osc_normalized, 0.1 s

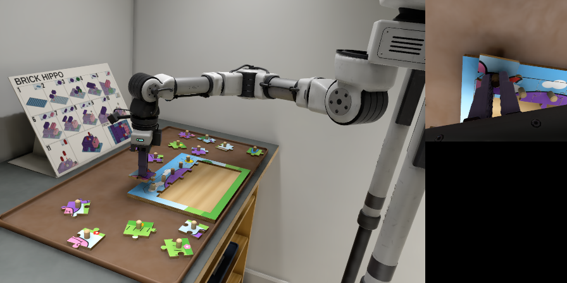R 722 117 70, 0 -1 -100, 39 -92 1, 11. Base. Camera 273 839 482, 32 -88 -35, -92 -37 10

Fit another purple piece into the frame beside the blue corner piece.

[-0.057, 0.000, 0.000, 0.003, 0.004, 0.271, 1.00, 0.000, 0.000, 0.000]
